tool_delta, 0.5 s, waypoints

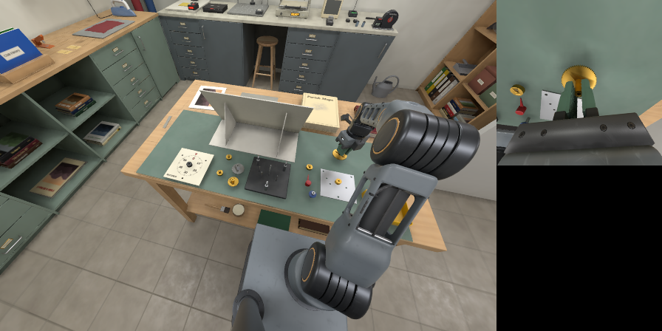R 408 552 455, 1 100 0, 97 -1 24, 12. Camera 630, 0 83 56, 100 0 0

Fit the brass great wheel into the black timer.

R439316469500500500488
